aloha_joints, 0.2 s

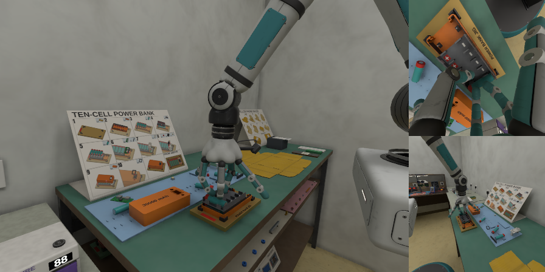R joints -9 18 128 1 33 -74, 458 68 70, 0 0 -100, 13 99 0, 24, tips 0 -21 147, 112 -36 130, 12 16 145, -12 14 145, -113 -37 129. Torso joints 647. Base. Camera 221 526 305, 53 -83 -16, -84 -54 3
[-0.165, 0.318, 2.240, 0.010, 0.581, -1.288, 0.15, 0.000, -0.021, 0.147, 0.112, -0.036, 0.130, 0.012, 0.016, 0.145, -0.012, 0.014, 0.145, -0.113, -0.037, 0.129, 0.647, 0.000, 0.000, 0.000]

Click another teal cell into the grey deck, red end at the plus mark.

[-0.167, 0.331, 2.242, 0.002, 0.568, -1.279, 0.19, 0.000, -0.022, 0.146, 0.113, -0.036, 0.129, 0.012, 0.019, 0.148, -0.013, 0.021, 0.149, -0.113, -0.036, 0.129, 0.646, 0.000, 0.000, 0.000]
